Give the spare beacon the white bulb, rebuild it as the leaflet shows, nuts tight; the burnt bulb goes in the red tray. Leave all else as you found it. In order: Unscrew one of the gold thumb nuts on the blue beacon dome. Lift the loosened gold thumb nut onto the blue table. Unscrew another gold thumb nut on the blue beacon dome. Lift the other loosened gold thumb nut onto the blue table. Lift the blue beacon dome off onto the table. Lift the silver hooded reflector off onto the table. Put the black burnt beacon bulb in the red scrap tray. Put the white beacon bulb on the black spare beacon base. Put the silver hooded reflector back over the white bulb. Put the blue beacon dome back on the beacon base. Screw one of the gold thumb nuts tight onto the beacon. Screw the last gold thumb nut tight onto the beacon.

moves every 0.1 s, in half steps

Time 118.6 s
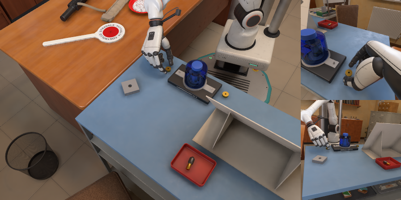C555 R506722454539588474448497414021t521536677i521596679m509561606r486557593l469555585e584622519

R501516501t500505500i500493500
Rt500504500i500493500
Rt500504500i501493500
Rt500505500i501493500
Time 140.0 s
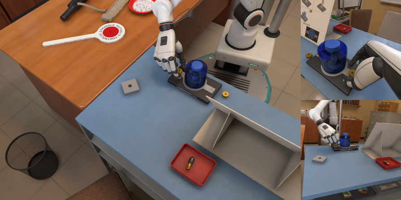C555 R521717443542589480463496407023t522536677i522599678m509562605r486557594l470556584e590621517

R487502504501474499500
R497500500500482500500t500505500i500496500
Rt500505500i500492500
hold
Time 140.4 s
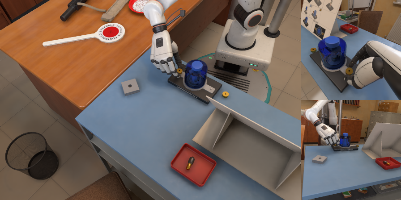C555 R519718443544589487476497403014t521543677i522594678m509562605r486557594l470556584e584623515

Rt500505500i500494500
Rt500499500i501492500
Rt500504499i501494499
Rt501513496i502486496m500500497r500500497l500500498
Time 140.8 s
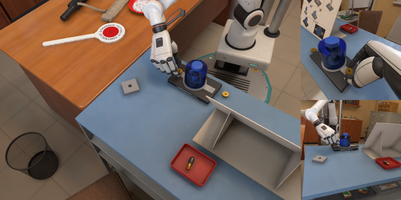C555 R519718443544589486476497403011t521543677i522589679m509562605r486557594l470556584e583623515

Rt502523493i503478492m500499495r500500496l501500496
Rt502526491i504475490m500500495r500500496l501501496
Rt502526492i504474491m500500495r500500496l501501496
Rm500500495r500500496l501501497
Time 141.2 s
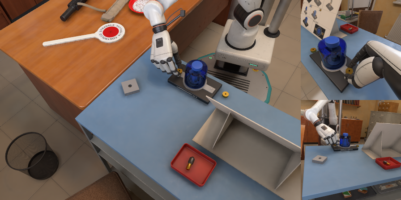C555 R519718443544589486476497403008t522546676i522587678m509562600r486557589l470557580e583623515

Rr500501496l501501497
Rm500500496r500501496l500501497
Rm500500496r500501496l500501497
hold
